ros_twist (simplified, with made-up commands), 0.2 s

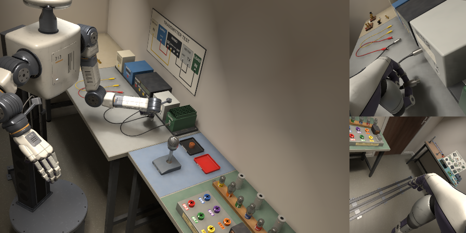R 423 -479 436, 0 0 -100, 100 0 0, 96, tips 15 -12 123, 21 106 124, 4 106 125, -13 107 122, -28 104 102. L 371 459 39, 7 22 -97, 83 -55 -7, 2, tips 17 -34 106, 18 -57 109, 6 -45 63, -10 -43 55, -22 -42 51. Base. Camera 1001 -1082 1270, -24 78 -58, 90 41 17

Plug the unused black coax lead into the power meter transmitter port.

right_twist: {linear: {x: 0.000, y: 0.000, z: 0.000}, angular: {x: 0.00, y: 0.00, z: 0.00}}
right_gripper: {position: 0.096}
right_thumb: {thumb_x: 0.000, thumb_y: 0.000, thumb_z: 0.000}
right_index: {index_x: 0.000, index_y: 0.000, index_z: 0.000}
right_middle: {middle_x: 0.000, middle_y: 0.000, middle_z: 0.000}
right_ring: {ring_x: 0.000, ring_y: 0.000, ring_z: 0.000}
right_little: {little_x: 0.000, little_y: 0.000, little_z: 0.000}
left_twist: {linear: {x: 0.035, y: 0.051, z: 0.000}, angular: {x: 0.00, y: 0.00, z: 0.13}}
left_gripper: {position: 0.000}
left_thumb: {thumb_x: 0.000, thumb_y: 0.000, thumb_z: 0.000}
left_index: {index_x: 0.000, index_y: 0.000, index_z: 0.000}
left_middle: {middle_x: 0.000, middle_y: 0.000, middle_z: 0.000}
left_ring: {ring_x: 0.000, ring_y: 0.000, ring_z: 0.000}
left_little: {little_x: 0.000, little_y: 0.000, little_z: 0.000}
cmd_vel: {linear: {x: 0.000, y: 0.000}, angular: {z: 0.00}}
